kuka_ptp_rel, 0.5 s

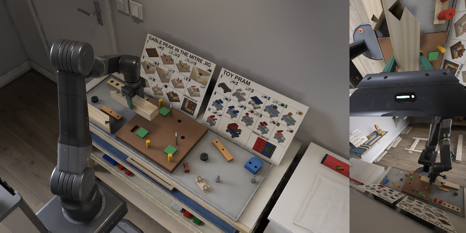R joints -23 35 88 0 57 -67, 531 133 167, 0 0 -100, 100 -1 0, 58. Torso joints 470. Base. Camera -173 -611 1226, 53 39 -75, 59 -80 0

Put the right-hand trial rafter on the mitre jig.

PTP_REL {A1 12.89, A2 -5.79, A3 8.11, A4 0.04, A5 -2.30, A6 -12.91}
GRIP(47.7)
